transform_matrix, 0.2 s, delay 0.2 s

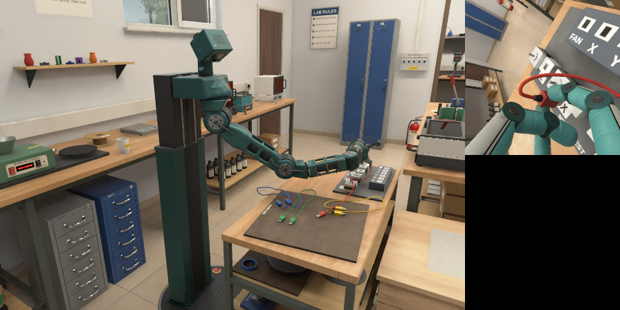R 601 434 105, 7 87 -49, -2 -49 -87, 23, tips 0 27 112, 14 8 151, -14 8 151. Base. Camera 760 -1140 593, -45 84 -30, 88 47 -2
matrix: 0.997 -0.020 0.073 0.601 -0.073 -0.493 0.867 0.434 0.019 -0.870 -0.493 0.105; gripper: 0.023; thumb: 0.000 0.027 0.112; index: 0.014 0.008 0.151; middle: -0.014 0.008 0.151
base: 0.000 0.000 0.000

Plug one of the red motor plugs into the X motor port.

matrix: 0.997 -0.020 0.074 0.601 -0.074 -0.494 0.866 0.434 0.020 -0.869 -0.494 0.093; gripper: 0.008; thumb: 0.000 0.027 0.111; index: -0.002 -0.002 0.141; middle: 0.002 -0.001 0.141
